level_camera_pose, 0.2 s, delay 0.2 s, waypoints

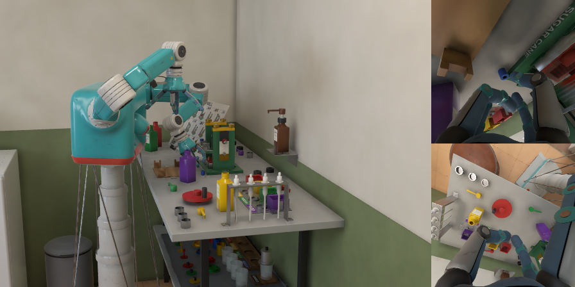R -146 299 1957, -1 100 0, 12 1 99, 8, tips 0 7 113, 99 0 106, 0 28 125, -97 0 107. L -82 598 2392, 49 87 4, -8 0 100, 33, tips 0 23 123, -15 0 95, 0 -23 123, -29 0 123. Base. Camera 646, 0 21 98, 100 0 0
R464575739499600500512501599008t500500500i500500500m500500500r500500500 L480649848549587504492500600033t500500500i500500500m500500500r500500500 B500500500

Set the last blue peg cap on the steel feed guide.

R463575739499600500512501599009t500499500r500500499 L482652848549587504492500600033m500499501
